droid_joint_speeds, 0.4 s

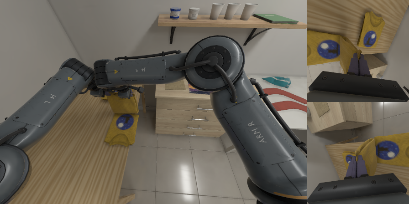R joints 123 3 -132 71 -67 16 98, 666 -133 243, 39 -26 -88, -73 49 -47, 6. L joints 109 -7 -124 39 -50 32 27, 740 -21 244, 38 -26 -89, 74 -49 46, 7. Torso joints 329. Base. Head -30 50. Camera 227 -39 678, 56 -32 -77, -50 -87 0

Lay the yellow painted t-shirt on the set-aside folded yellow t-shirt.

[-0.03, 0.00, 0.00, 0.02, 0.02, -0.05, 0.02, 0.96, -0.03, 0.03, 0.03, 0.04, 0.03, -0.07, 0.01, 0.95, 0.000, 0.000, 0.000, 0.000, 0.00, 0.00]
